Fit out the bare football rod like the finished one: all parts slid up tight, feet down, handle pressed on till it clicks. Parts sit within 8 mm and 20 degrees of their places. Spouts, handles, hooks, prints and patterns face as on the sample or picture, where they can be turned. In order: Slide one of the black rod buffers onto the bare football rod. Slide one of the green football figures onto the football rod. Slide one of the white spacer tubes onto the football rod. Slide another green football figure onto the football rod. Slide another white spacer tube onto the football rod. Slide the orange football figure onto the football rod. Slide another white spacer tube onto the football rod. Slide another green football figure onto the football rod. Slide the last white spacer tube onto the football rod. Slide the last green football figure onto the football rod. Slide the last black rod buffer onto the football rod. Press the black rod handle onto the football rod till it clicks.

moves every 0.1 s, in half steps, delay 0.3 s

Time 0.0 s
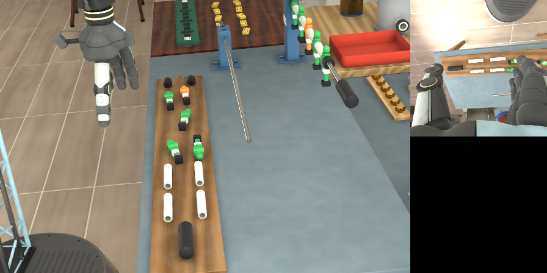C528 R438644566500600500509500600152t500408676i530590678m500590678r470590678e402467589

hold
Ri500503499r500503499
Ri500513494r500513494
Ri500520490r500520490
Ri500528482r500528482
Ri500522485r500522485
Ri500515489r500515489
Ri500507494r500507494
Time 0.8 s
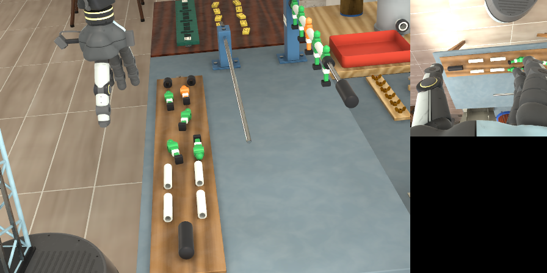C528 R438644566500600500509500600152t500408676i530605671m500590678r470605671e402467589

hold
Ri500501499r500501499
R501502508500502500500t500504500m500497500
R502506521500504500500t500507500m500493500
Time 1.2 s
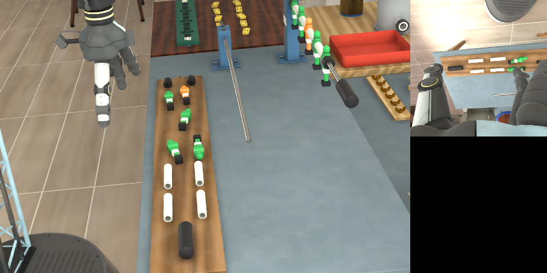C528 R438644566500600500509500600152t500407676i530623659m500590678r470623659e402467589

R506514545500510500500t500510500m500490500
R511524572500516500500t500511500m500490500
R516532595500522500500t500510499m500490499
R517536612500524500500t500508499m500490499
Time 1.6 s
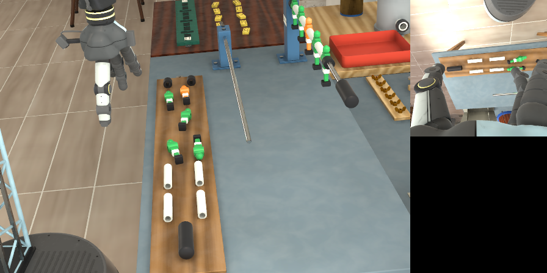C528 R439645569500600500511500599149t500412676i530622659m500585679r470622659e403467589

R517538619500526500500t500507499m500489499
R516540621500528500500t500506500m500489500
R514542622500528500500t500507500m500489500
R516540621500526500500t500507500m500489500
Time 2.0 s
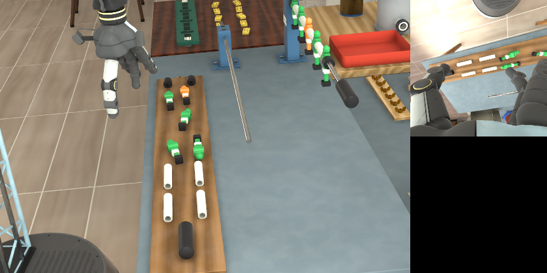C528 R442652590500600500527500596124t500424676i530623659m500571678r470623659e416470600

R516540621500526500500t500508500m500489500
R516540621500526500500t500509500m500489500
R514542622500526500500t500509500m500488500
R516540621500526500500t500509500m500488500
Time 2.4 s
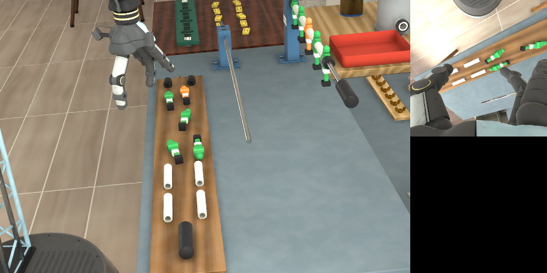C528 R446661616500600500547500588104t500431676i530623659m500558678r470623659e432476619

R516540621502526499500t500509500m500488500
R515540619502526499500t500509500m500488500
R517540619500528500500t500509500m500495500
R516540621500526500500t500509500m500495500
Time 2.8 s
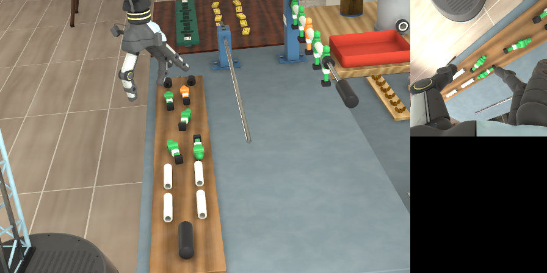C528 R450670641500600499563501577081t500440676i530623659m500545678r470623659e444484640

R517540623502526499500t500510500
R515540619502526499500t500511500
R515540617500526500500t500512500
R516540621500526500500t500505499i500501499m500490498r500501499
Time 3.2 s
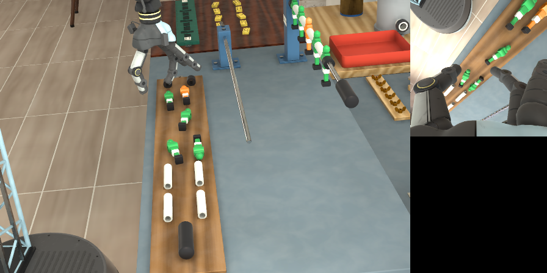C528 R454679667500600499578501563063t500450676i530623659m500536678r470623659e450492662

R517540623500528500500t500518496i500498501m500470491r500498501
R517540619502528499500t500502500i500502498m500501501r500502498
R521538617501526497500t500501501i500505496r500505496
R524534614499526498500i500503497r500503497
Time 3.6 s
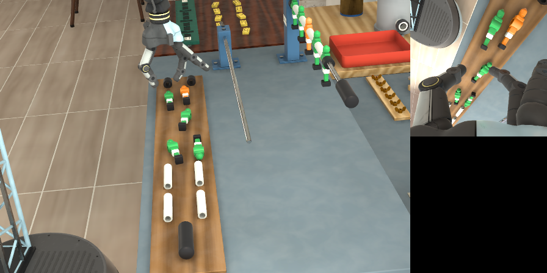C528 R457687693499600500589501546046t500461676i530622659m500530677r470622659e451501687

R529530616500526500500i500504496m500508501r500504496
R535528613502524499500t500499500
R537526604501524497500
R533522595499522498500
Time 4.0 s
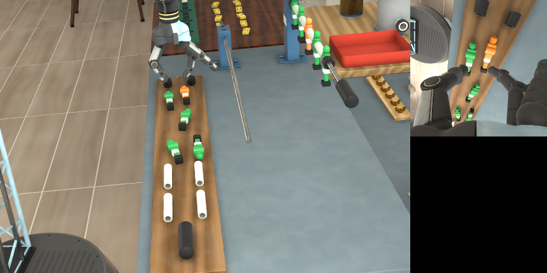C528 R462695717499600499596501527046t500464676i530622659m500533678r470622659e445511713

R527518580499518498500
R519512555501512497500
R512508528502506499500
R506502508
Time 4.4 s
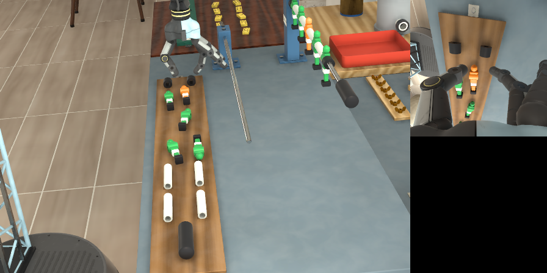C528 R470701739499600500600501510048t500463676i530624657m500535678r470624657e434521736

hold
hold
hold
hold
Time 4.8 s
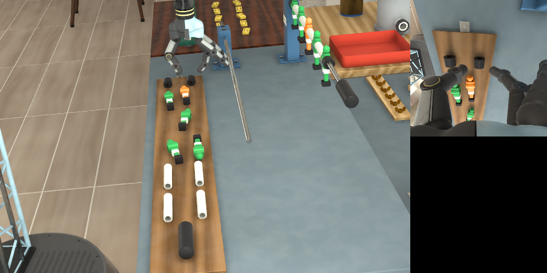C528 R472702745499600500600501505048t500463676i530625657m500535678r470625657e429525743

hold
hold
R500510500t500503500m500497500
R502522499t500505500m500495500
R502536499t500505500m500495500
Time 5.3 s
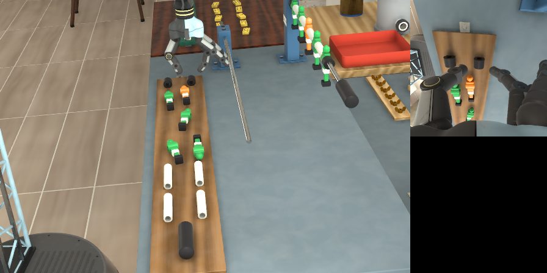C528 R472702745500600500600500506048t500463676i530625657m500535678r470625657e430525743

R499542498t500504499i500500501m500494499r500500501
R499536498t500515496i500495505m500477493r500495505
R500520500t500502499i500499500m500497499r500499500
R500508500t500499501m500504502
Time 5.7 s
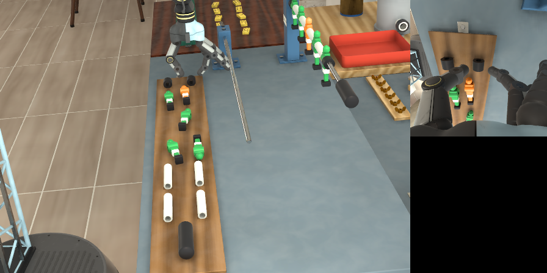C528 R473706745500600500600500506041t500467676i530625657m500531678r470625657e431529743

Ri500503497m500510503r500503497
Rm500506502
R500500500m500502500
Rt500501500m500497500
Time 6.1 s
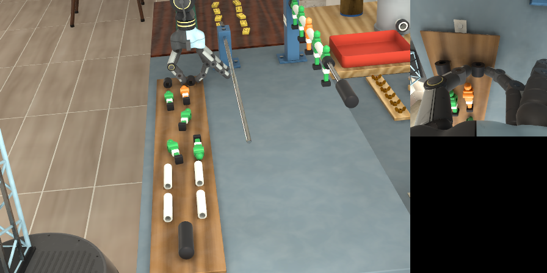C528 R472711745499600500600501506029t500472675i530620661m500524677r470620661e432534742

Rt500505500m500494500
R500502500
Rt500505500m500494500
Rt500505500m500494500
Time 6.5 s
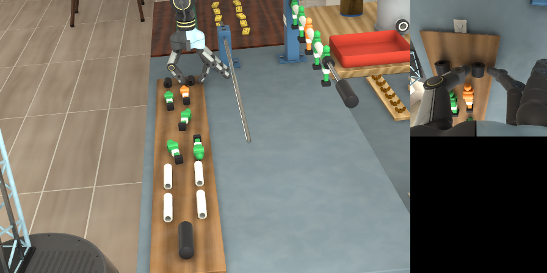C528 R472712745500600500600500506035t500470676i530621660m500528678r470621660e432534742

Rt500505500m500494500
Rt500515494i500501499m500476490r500501499
Rt500530485i500498502m500455473r500498502
Rt500541476i500494505m500441456r500494505
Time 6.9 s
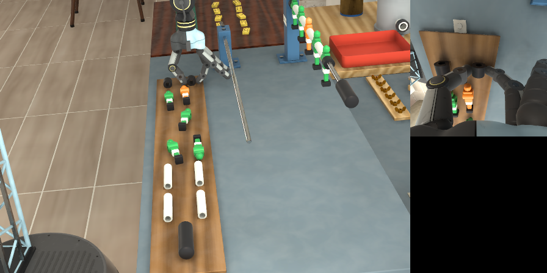C528 R473712745500600500600500506025t500475676i530621660m500523679r470621660e432534742

Ri500493506r500493506
R499498498t500540477i500492506m500441456r500492506
R498492496i500493505r500493505
R497484493t500539478i500496503r500496503
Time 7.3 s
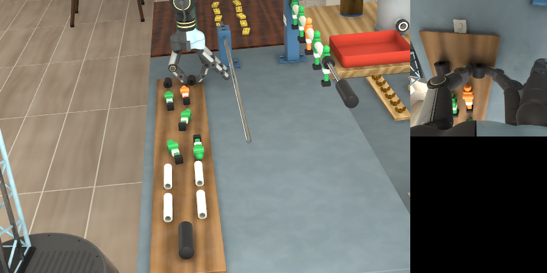C528 R472712745500600500600500506020t500478675i530618663m500521678r470618663e432534742

R491466478
R482450462
R473434440500502500500
R465424421
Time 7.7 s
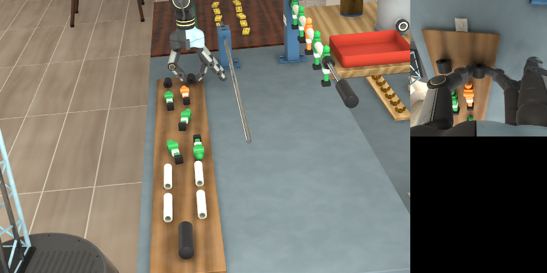C528 R472710744500600500600500506020t500478674i530608671m500521678r470608671e432533742

R463422412
R469426405
R483440397
R499454390
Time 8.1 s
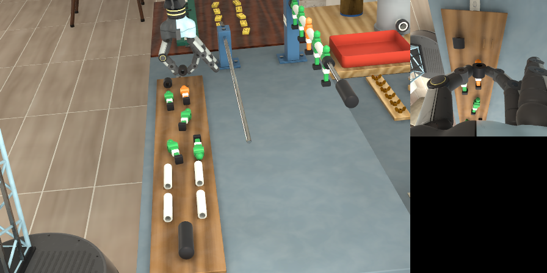C528 R466695731501600500600499505020t500478674i530609670m500521678r470609670e436516731

R516470383
R531480378
R537486376
R539488375
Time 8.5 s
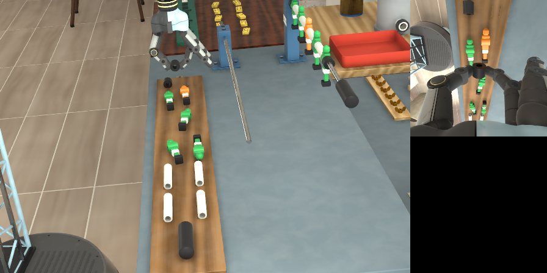C528 R463683709501600500600499505020t500478674i530609670m500521678r470609670e443501710

R539490375
R541490374e516496413
R541488374e512496415
R539488375e508496416
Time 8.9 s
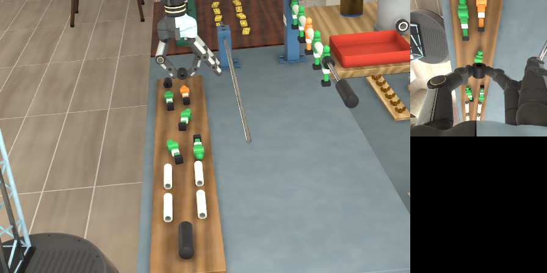C528 R470680682500600500600500505020t500478674i530609670m500521678r470609670e449497688

R539488375e505500420
R539488375e502500423
R539488377e502504421
R539488375e501508424
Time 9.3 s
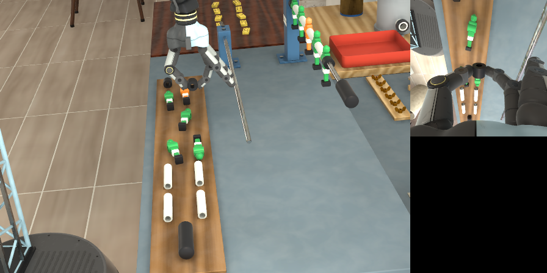C528 R478678656499600500600501505020t500478674i530609670m500521678r470609670e452497669

R539488375499500498500e499510431
R539488375e498514434
R539488375
R539488377
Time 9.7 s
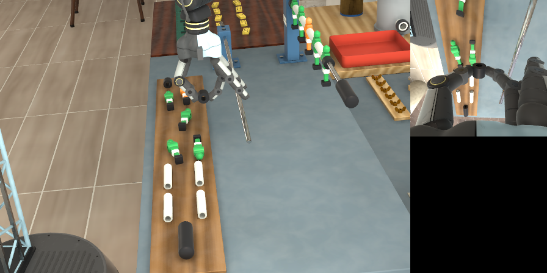C528 R486675629499600500600501505020t500478674i530609670m500521678r470609670e452497652

R542492378
R543498384
R548516404
R555536425
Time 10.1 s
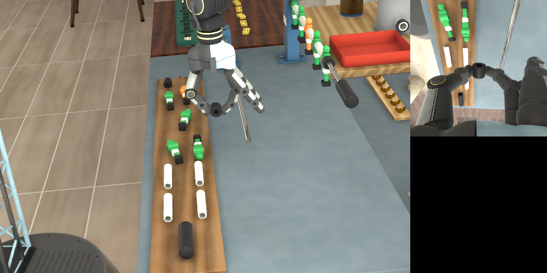C528 R495673602500600500600500505020t500478674i530609670m500521678r470609670e451501638

R558554452
R556560472e521588493
R543550488
R527534497
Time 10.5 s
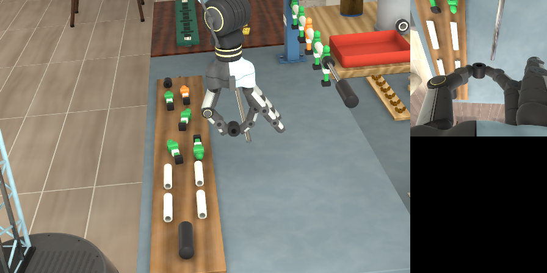C528 R505678583499600500600501505020t500478674i530609670m500521678r470609670e453512626

R513516501
hold
hold
hold
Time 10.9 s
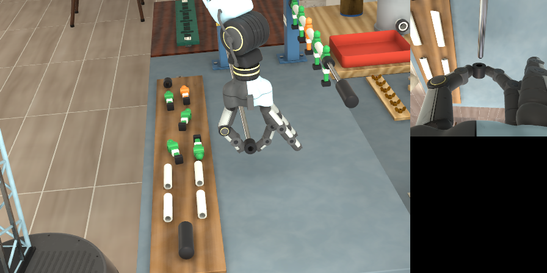C528 R513687580499600500600501505020t500478674i530609670m500521678r470609670e456527625

hold
hold
hold
R500500500
hold
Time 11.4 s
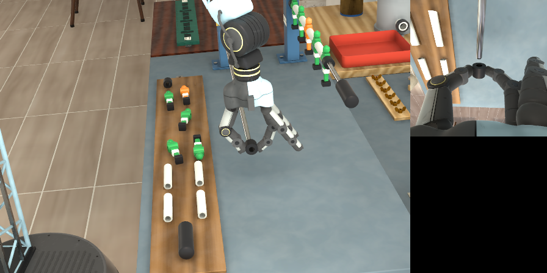C528 R513687580500600500600500505020t500478674i530609670m500521678r470609670e456528625

hold
R498500501
R499502503t500539479i500499500m500440455r500499500
R499502507
R498502512
R497500519i500495503r500495503
R497500523i500493504r500493504
R496500532503500501500
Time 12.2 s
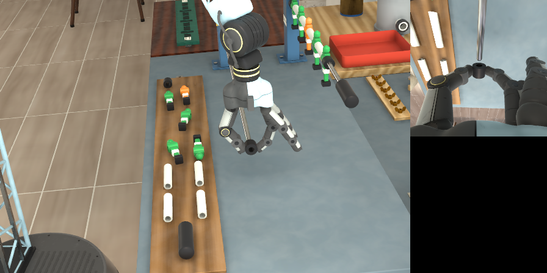C528 R513688581500600500600500505020t500478674i530607670m500521678r470607670e456528625

R497500540
R497500560i500497501r500497501
R496500578500500500500
R494500594i500497501r500497501
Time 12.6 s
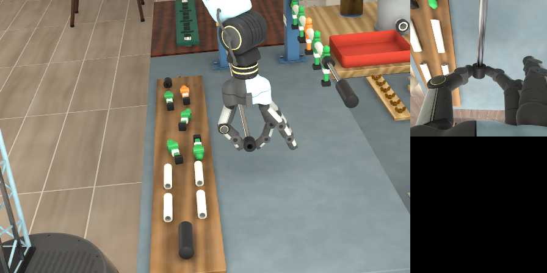C528 R512688586500600501600500505020t500478674i530601674m500521678r470601674e456526628

R493502603i500496501r500496501
R495502611
R492500614e508484575
R493500618
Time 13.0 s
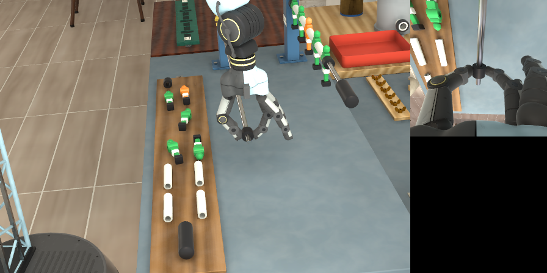C528 R512688600500600500600500505020t500478674i530598675m500521678r470598675e458523635

R493502618
R493500618
R493500618
R491500619
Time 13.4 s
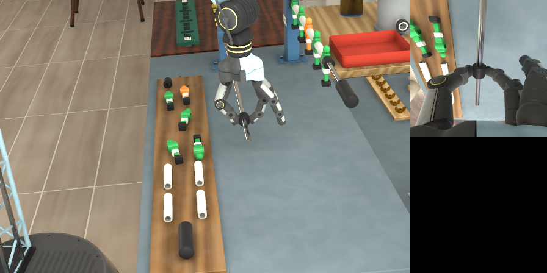C528 R511688621500600500600500505020t500478675i530595676m500521678r470595676e459519649

R491500619
R493500618
R493500618e491500586
R491500619
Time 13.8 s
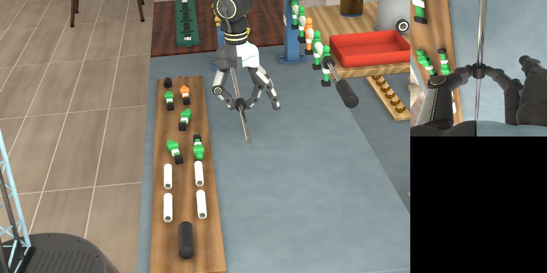C528 R510688643500600500600500505020t500478674i530595676m500521678r470595676e459517664

R492500620
R493500618
R492500616
R493502618
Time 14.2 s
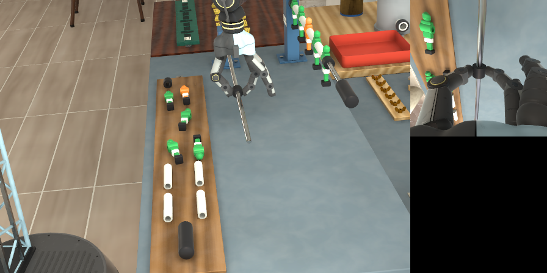C528 R509688665500600500600500505020t500478674i530595676m500521678r470595676e457516680

R491502619
R491500619
R491500619e470512584
R491500619
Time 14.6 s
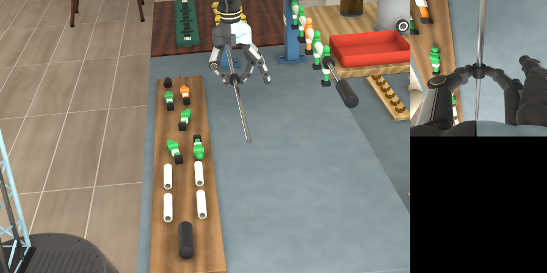C528 R508688687500600500600500505020t500478674i530595676m500521678r470595676e454517696

R491500619
R493502618
R493500618
R491500619
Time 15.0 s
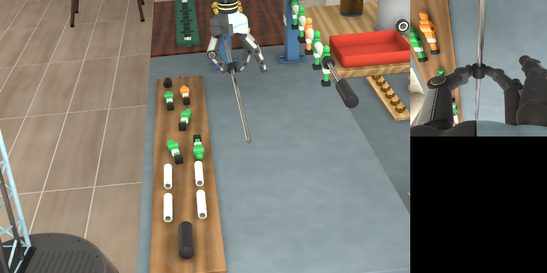C528 R506688709500600500600500505020t500478674i530595676m500521678r470595676e448519712

R491500619
R493500618
R491502617e458530565
R491500619
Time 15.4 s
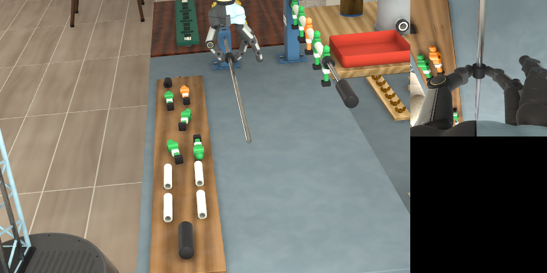C528 R505688731500600500600500505020t500478674i530595676m500521678r470595676e441522726

R491500619
R493502613
R494500604
R493500587
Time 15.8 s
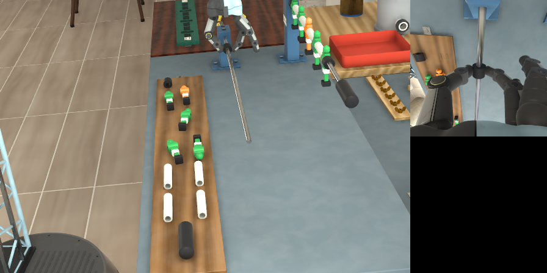C528 R504688753500600500600500505020t500478674i530595676m500521678r470595676e434528739

R495500570
R496502547
R498502527
R499500509
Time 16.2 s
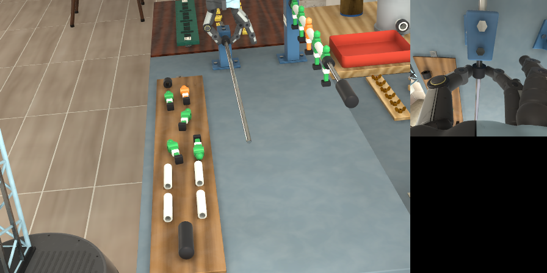C528 R503688771500600500600500505020t500478674i530595676m500521678r470595676e428534747

R500500500t500538480m500440454
R500500500500500500500
hold
hold
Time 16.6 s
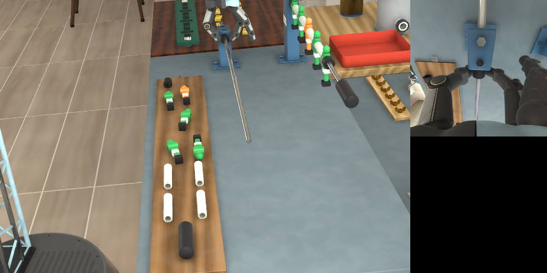C528 R503688774500600501600500505020t500478674i530595676m500521678r470595676e426536748

Rt500532484m500443459
Rt500525492i500499501m500454477r500499501
Rt500495506i500498501m500492500r500498501
Rt500455509i500497502m500533508r500497502
Rt500439503i500497502m500557503r500497502
Rt500443497m500555500
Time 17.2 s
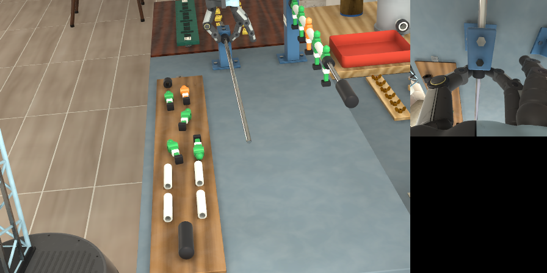C528 R503688774500600500600500505020t500478675i530595676m500521678r470595676e426536748

Rt500461492i500498501m500534496r500498501
Rm500523493
Rt500489496
R499500498t500496498i500498500m500507497r500498500
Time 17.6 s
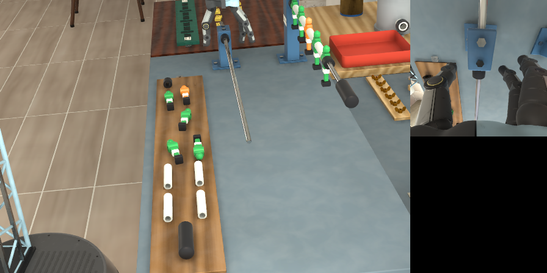C528 R503688775500600500600500505116t500428683i530592678m500567685r470592678e426536748

R498496490500506500500t500502499i500495500m500498499r500495500
R497492477500514500500t500507499i500492500m500492500r500492500
R493484457500528500500t500510499i500490500m500490500r500490500
R489478437500540500500t500510499i500490499m500490499r500490499e498456494
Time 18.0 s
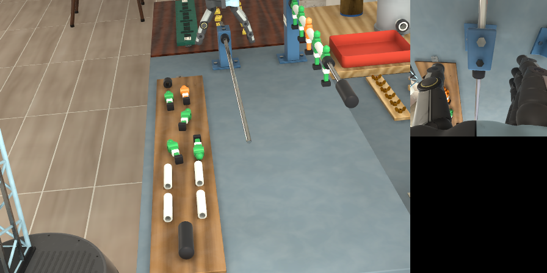C528 R503688775500600500600500505152t500409677i530590678m500588678r470590678e426536748

R486470421500550500500t500508499i500490499m500489499r500490499e499448492
R484468411501556502500t500507499i500490499m500489499r500490499e499446487
R485466409501560502500t500506500i500490500m500489500r500490500e502448484
R485468407498560501500t500507500i500489500m500489500r500489500e503450481
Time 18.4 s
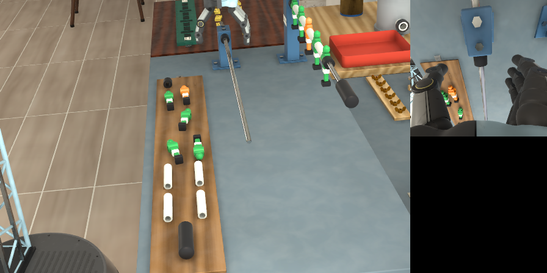C528 R502685766500600501599500486134t500419676i530578679m500577679r470578679e426529747

R483470407498560501500t500508500i500489500m500489500r500489500e505456481
R483476407499560503500t500509500i500488500m500489500r500488500e505464481
R485486407499558503500t500509499i500488500m500489500r500488500e509476481
R485498407498558501500t500509499i500488500m500488500r500488500
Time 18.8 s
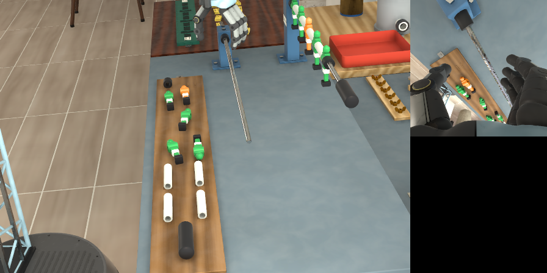C528 R498678747501600501584500445114t500427676i530566678m500563678r470566678e427518743

R483510407498560501500t500509500i500488500m500488500r500488500
R482518406498560501500t500510500i500488500m500488500r500488500
R483522403498558501500t500511500i500488500m500488500r500488500
R483522403500558500500t500511500i500488500m500488500r500488500e529510466
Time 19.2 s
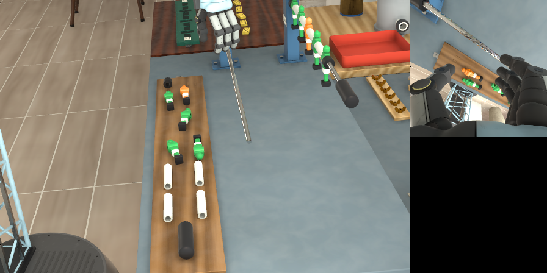C528 R495675727500600501552501415091t500436676i530552678m500550678r470552678e429511739

R482522406500560500500t500511500i500488500m500489500r500488500
R482522406498560501500t500511500i500495500m500495500r500495500
R482522406498560501500t500512500i500495500m500496500r500495500
R482522406500560500500t500512500i500497500r500497500
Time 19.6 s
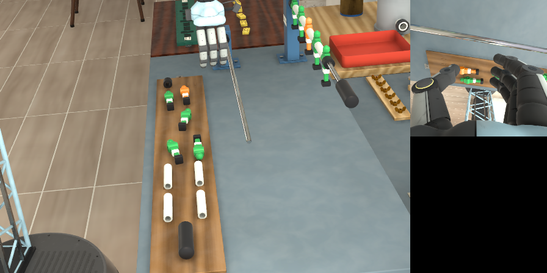C528 R491679707500600501511501401066t500447676i530538678m500536678r470538678e435512731

R484522405500558500500t500512500e534516451
R483522403500558500500t500504500i500497500m500497500r500497500e533524454
R483524407500560500500t500516496i500490498m500491498r500490498
R483526407498560501500t500501500i500500501m500500501r500500501
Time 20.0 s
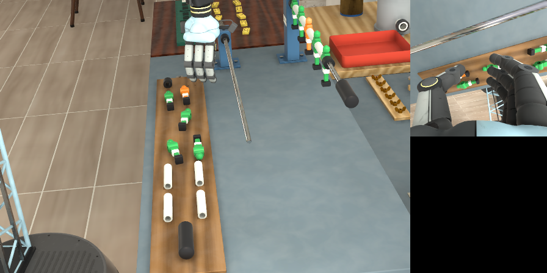C528 R487684687500600500466500406047t500460676i530530678m500530678r470530678e442514722

R485530407498560501500t500503500i500499500m500501500r500499500
R485534409500560500500t500498502i500505501m500505501r500505501e532536443
R486538410500560500500t500499501e531542444
R487540412500558500500e528540443
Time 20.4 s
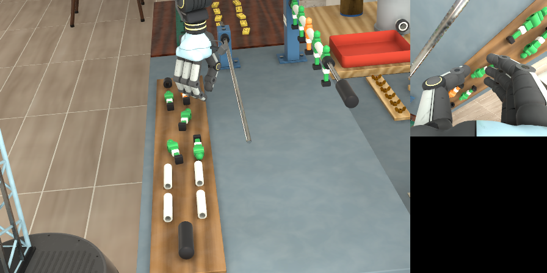C528 R483689667500600500429500430030t500471674i530524677m500524677r470524677e449519711

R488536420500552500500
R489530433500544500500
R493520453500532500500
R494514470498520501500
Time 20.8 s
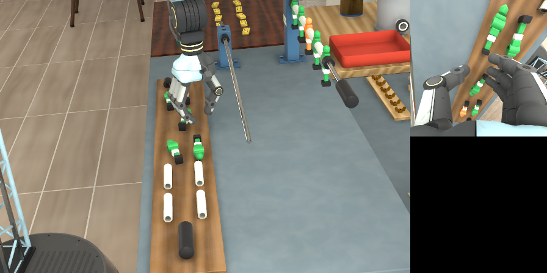C528 R480697648500600500406500467036t500469676i530528678m500529678r470528678e455527698

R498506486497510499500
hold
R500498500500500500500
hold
